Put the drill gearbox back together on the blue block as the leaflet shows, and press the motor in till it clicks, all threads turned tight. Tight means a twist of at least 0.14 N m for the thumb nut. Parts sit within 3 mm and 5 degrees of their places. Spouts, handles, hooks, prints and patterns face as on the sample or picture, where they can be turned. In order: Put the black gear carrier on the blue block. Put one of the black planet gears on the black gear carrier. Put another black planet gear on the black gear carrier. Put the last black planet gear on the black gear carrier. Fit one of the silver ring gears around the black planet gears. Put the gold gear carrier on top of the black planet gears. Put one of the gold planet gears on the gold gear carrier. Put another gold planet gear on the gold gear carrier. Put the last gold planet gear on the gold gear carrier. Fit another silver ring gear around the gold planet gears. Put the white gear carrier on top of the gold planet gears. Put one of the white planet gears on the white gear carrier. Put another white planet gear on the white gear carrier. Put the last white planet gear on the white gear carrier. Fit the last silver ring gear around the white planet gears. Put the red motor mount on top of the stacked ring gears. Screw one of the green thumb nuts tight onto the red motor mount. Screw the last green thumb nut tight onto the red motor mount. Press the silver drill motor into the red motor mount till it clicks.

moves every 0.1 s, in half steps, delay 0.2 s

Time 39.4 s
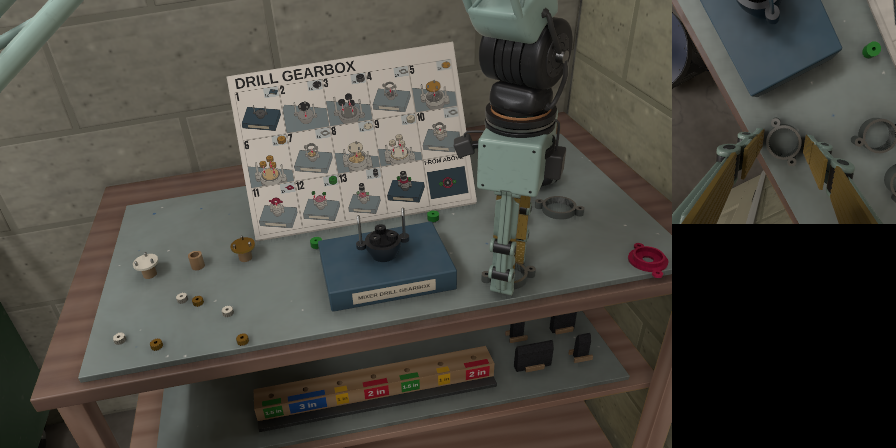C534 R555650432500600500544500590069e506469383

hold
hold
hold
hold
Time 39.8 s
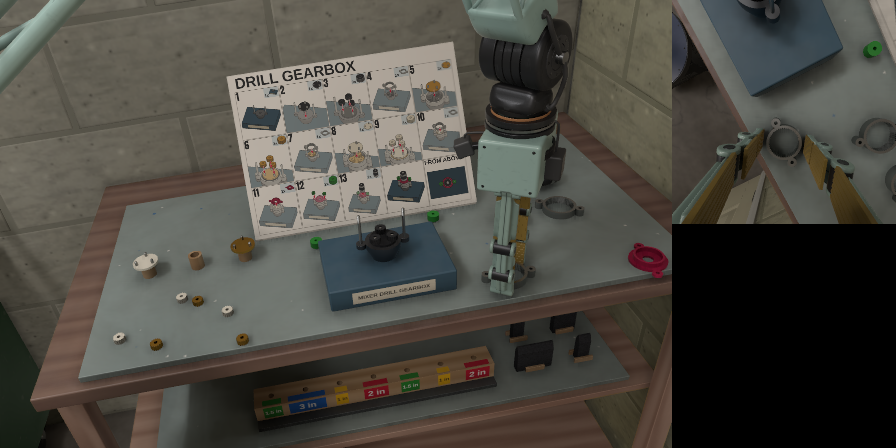C534 R555650432500600500544500590066e506469383

hold
hold
R500500500500500500490
hold
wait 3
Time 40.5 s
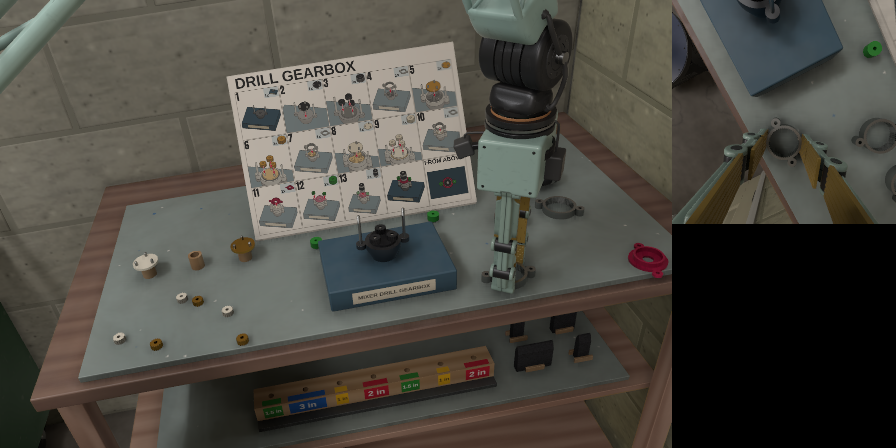C534 R555650432500600500544500590056e506469383

hold
R500482500
R500462500
R496434501
R489416502
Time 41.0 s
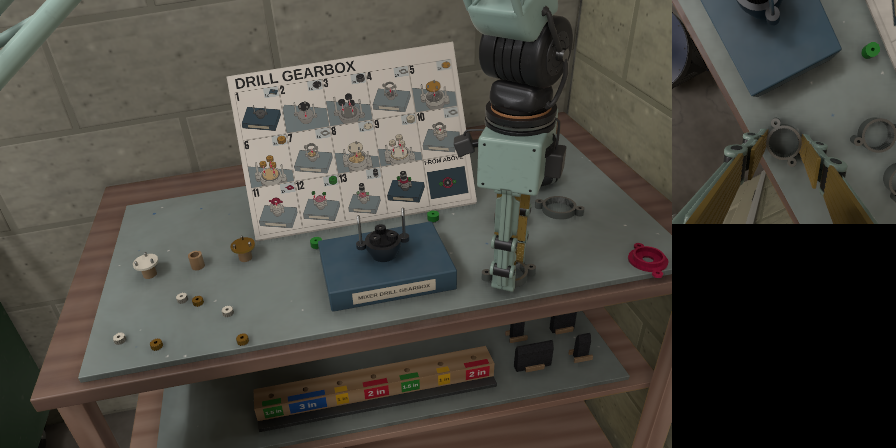C534 R555647432500600500544500590055e506468383

R473400505498496502500
R456396508498494502500
R433410511498494502500
R413428516
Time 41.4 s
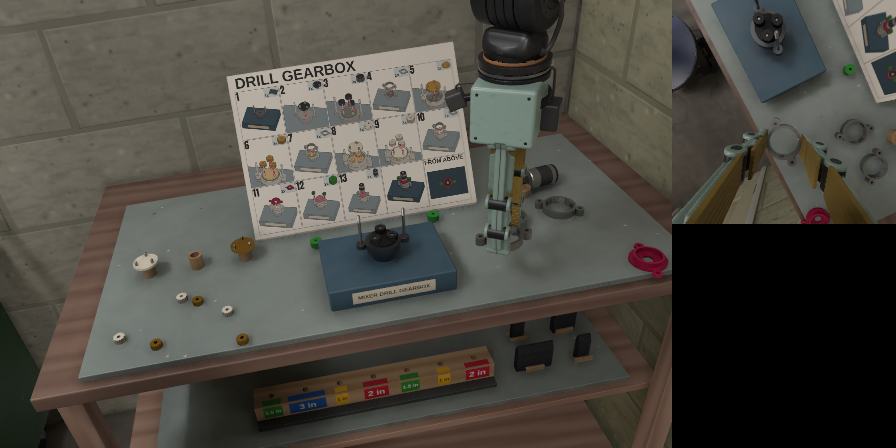C534 R551629432501600501542499591055e499456378

R397452519500496502500
R388468519497494504500
R384482518497494504500
R390492519499494504500
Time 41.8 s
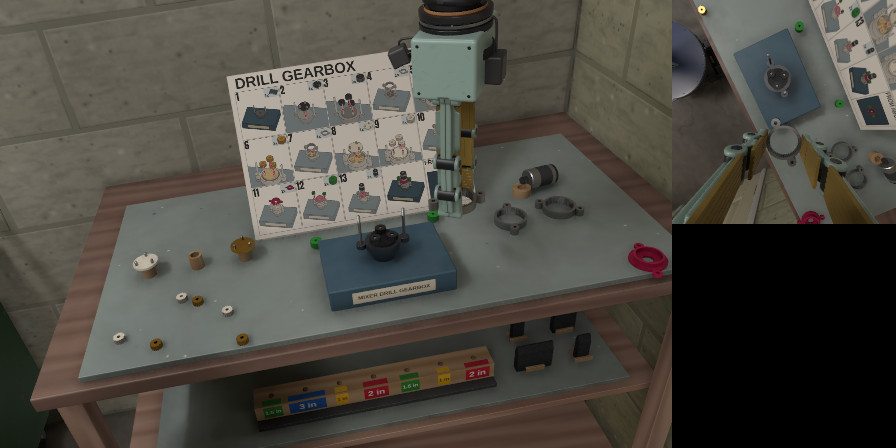C534 R535616435502600501540499592055e484441376

R407506517
R430516513499498504500
R460526508
R483524503
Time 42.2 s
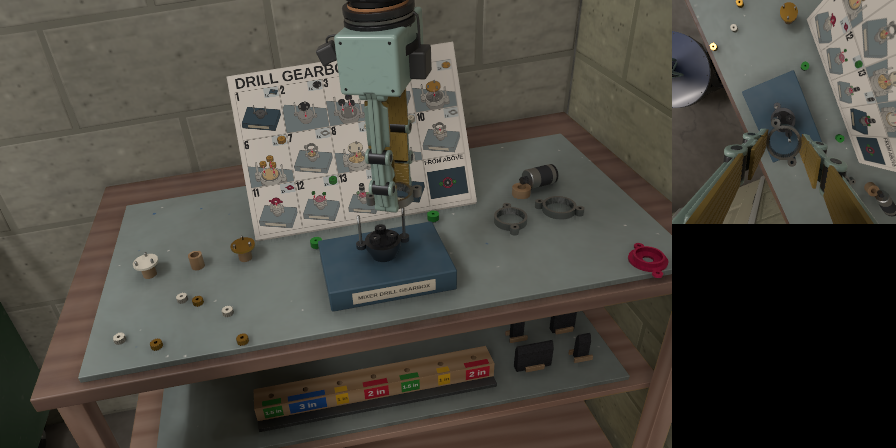C534 R512613439502600500536499593055e471435379

R498516500
hold
hold
hold
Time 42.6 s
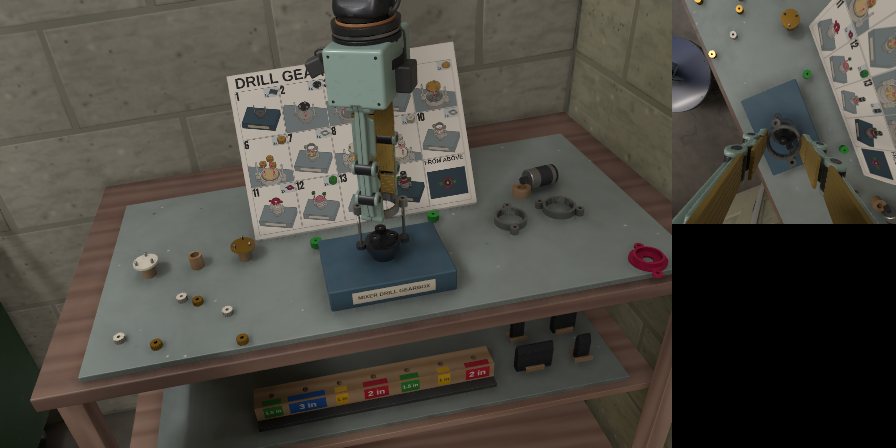C534 R507618440500600500536500593055e470437382

R498500500
R498502500
R498506500
R500508500
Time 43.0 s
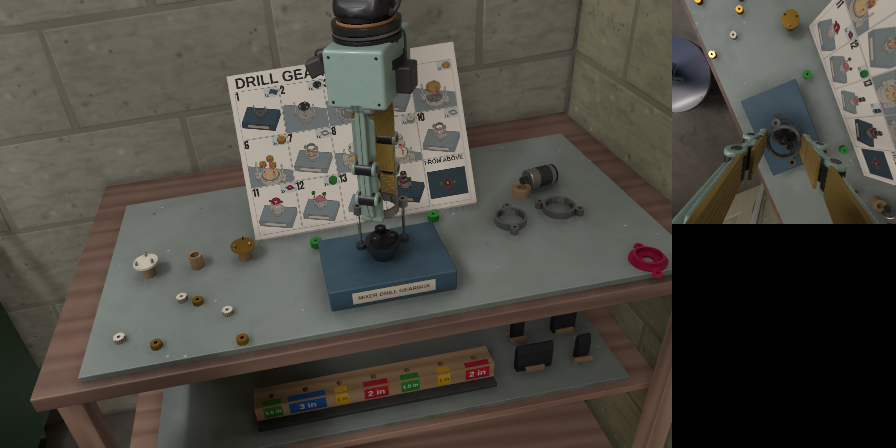C534 R507618440500600500536500593055e470437382

R500508500
R500510500
R500510500
R500510500
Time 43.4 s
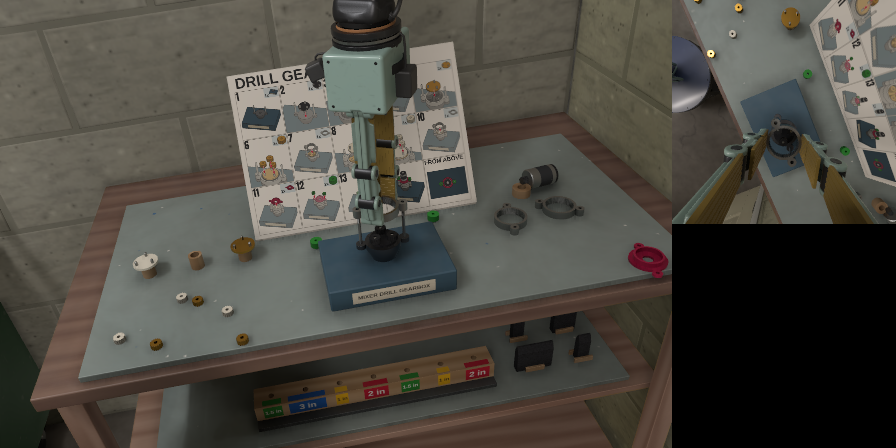C534 R506620440500600500536500593055e470438383

R500510500
R500510500
R500510500
R500510500
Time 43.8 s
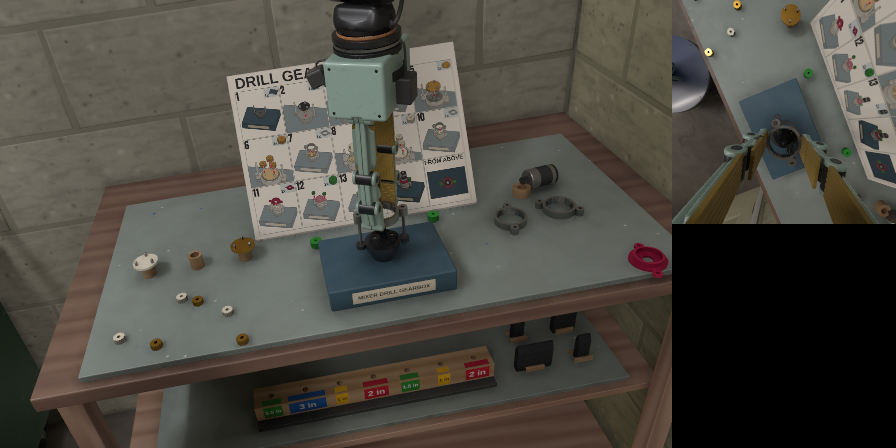C534 R506622440500600500536500593055e471440384

R500510500
R500510500
R500508500
R500510500
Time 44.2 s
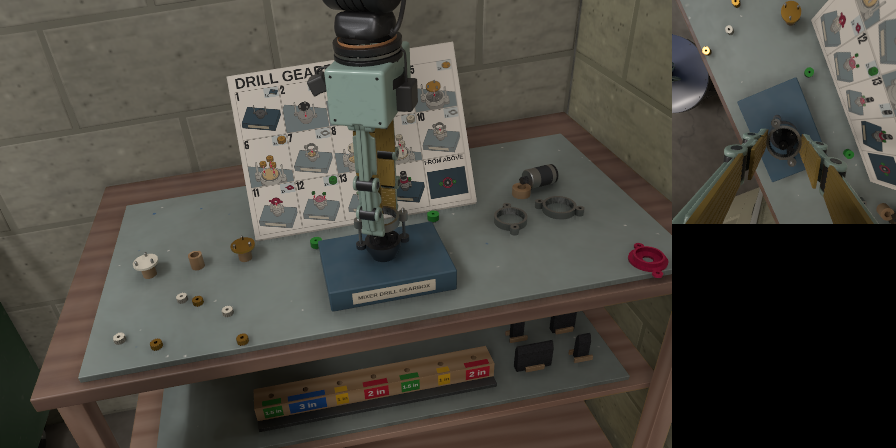C534 R506624440500600500536500593055e471441385

R500510500
R500510500
R500510500
R500510500
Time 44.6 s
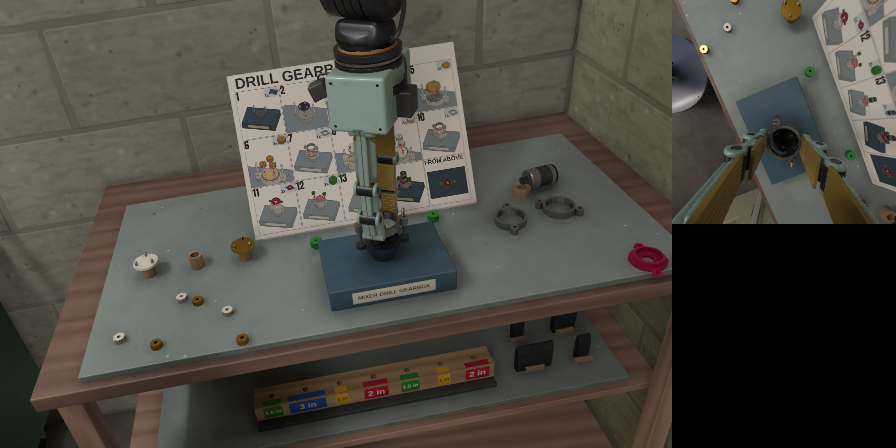C534 R507627440500600500536500593055e472442386

R500510500
R500510500
R500510500
R500510500
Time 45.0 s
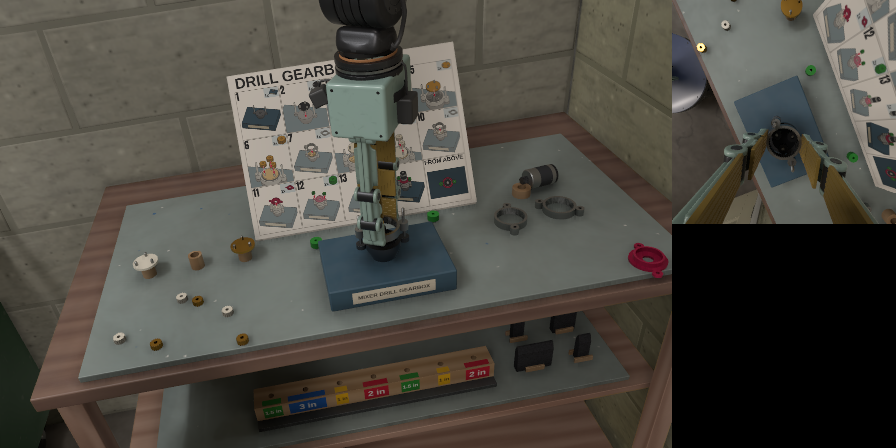C534 R506629440500600500536500593055e473444387

R500510500
R500510500
R500510500
hold
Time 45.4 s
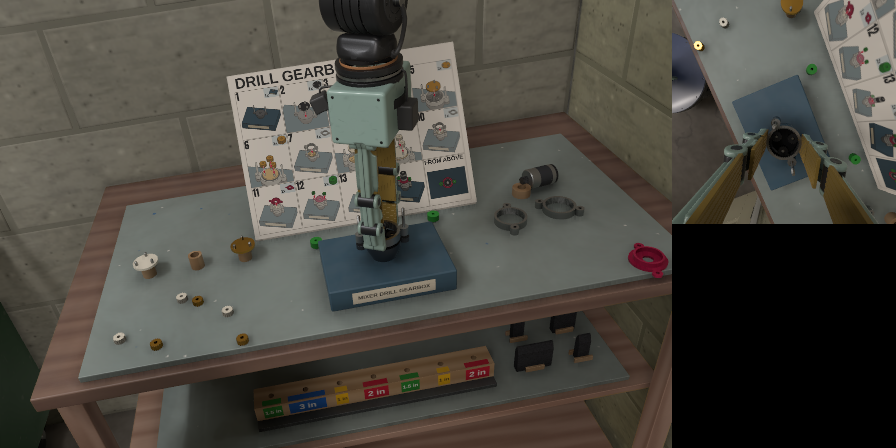C534 R506631440500600500536500593055e474446389

hold
hold
R500500500500500500510
R500500500500500500506
hold
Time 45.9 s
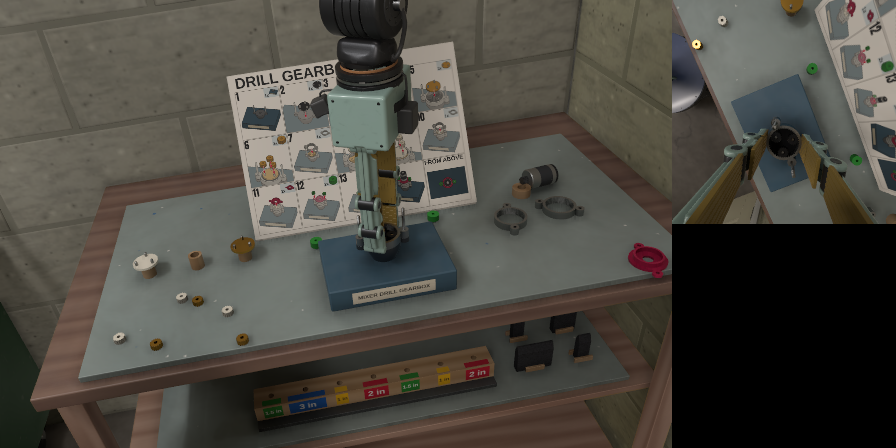C534 R506632440500600500536500593055e474446389

hold
R500498500
R500480500
R500458500
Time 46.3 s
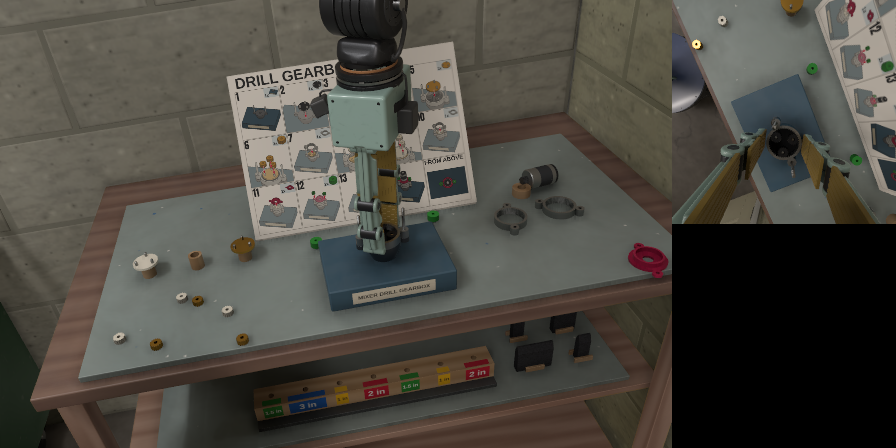C534 R506632440500600500536500593062e474446389

R500434500
R496426501
R474438507
R448458516498500500493
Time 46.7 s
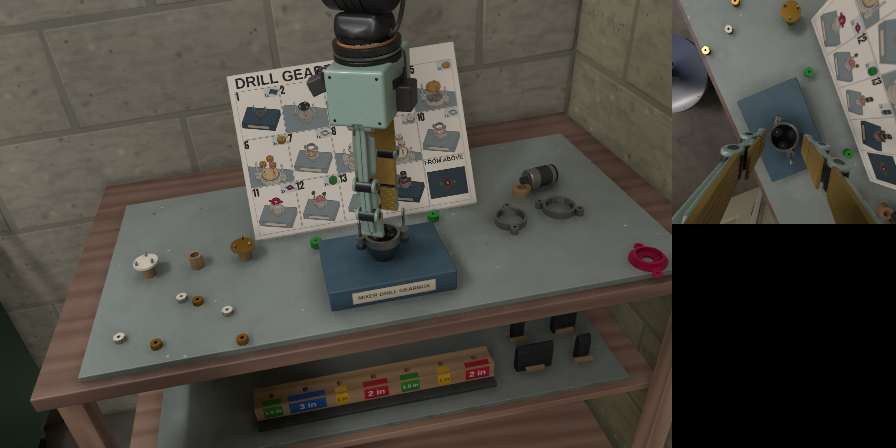C534 R506622440500600500536500593062e471441385

R415484526
R390500534
R379514537500500502500
R374518539
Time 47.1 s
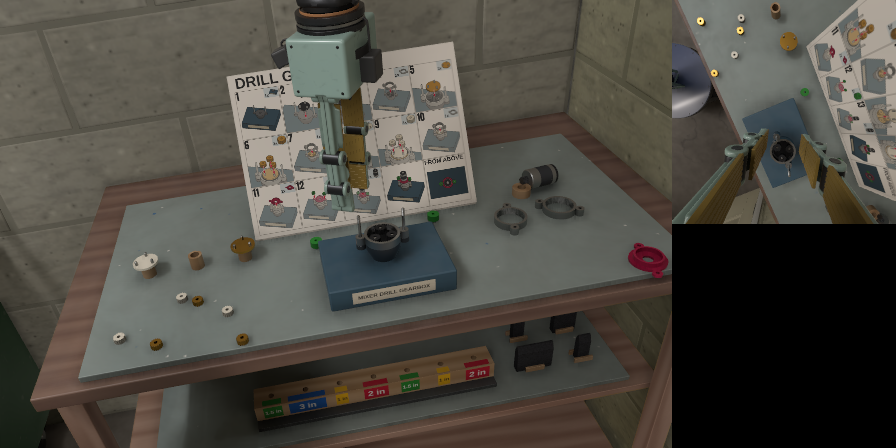C534 R493614444501600500536500593055e462434383

R374522539
R377528537
R383544534
R394560530
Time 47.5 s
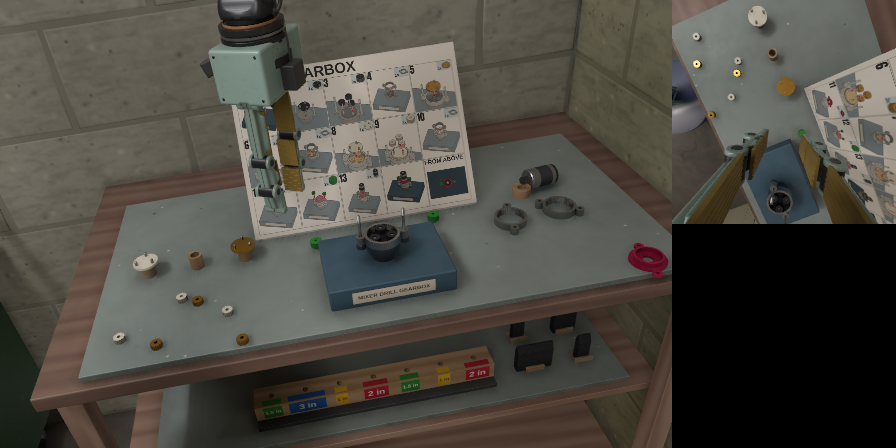C534 R469618451502600500536500593055e446435391

R424574522
R457576512
R483562505
R496540501
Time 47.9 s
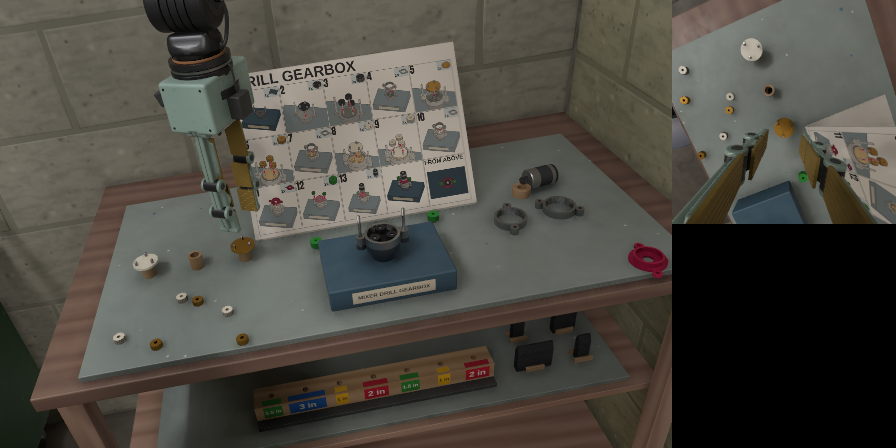C534 R447632458502600499536500593055e434442402

R502518500
hold
hold
R500510498
